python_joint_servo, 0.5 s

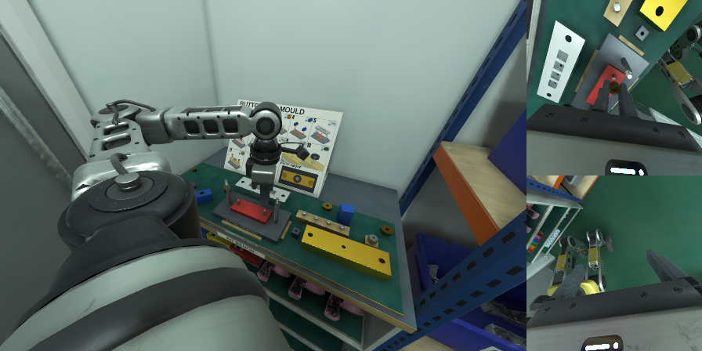R joints 151 89 -106 143 -51 114 -118, 200 -299 1053, 0 0 -100, 0 -100 0, 110. L joints 84 97 -79 133 94 -94 -4, 276 369 930, 0 0 -100, -64 -77 0, 16. Torso joints 360. Base. Head 58 35. Camera 86 75 1250, 43 69 -58, 85 -53 0
right.servo_j([2.630, 1.559, -1.852, 2.496, -0.899, 1.997, -2.055])
right.gripper.move(0.110)
left.servo_j([1.474, 1.700, -1.381, 2.322, 1.642, -1.636, -0.071])
left.gripper.move(0.016)
torso.move(0.360)
base.move(0.000, 0.000, 0.000)
head.move(1.014, 0.615)

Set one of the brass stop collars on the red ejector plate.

left.servo_j([1.418, 1.707, -1.432, 2.328, 1.573, -1.550, -0.071])
left.gripper.move(0.000)
head.move(1.011, 0.615)
